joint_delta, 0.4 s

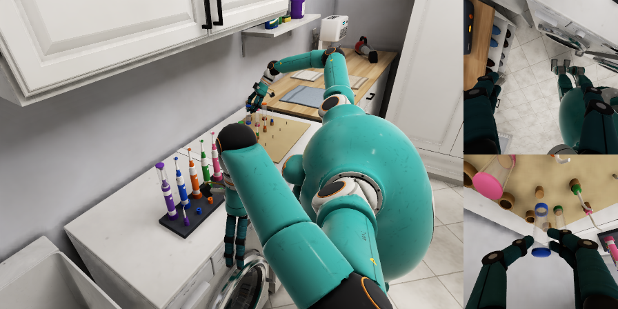R joints 69 113 -79 80 -32 53 23, 444 -596 152, 50 29 -81, -53 85 -2, 21, tips 0 -20 146, 12 18 147, -12 19 147. L joints 69 112 -20 136 -50 100 -34, 246 312 277, 0 1 -100, 0 -100 -1, 126, tips 0 75 145, 12 -74 147, -12 -74 147. Torso joints 466. Base. Camera 120 717 772, 27 -79 -55, -96 -27 -7

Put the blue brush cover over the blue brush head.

R640533521595363555696485t500507497i500496498m500494498 L499499499500499500500500 B500500500
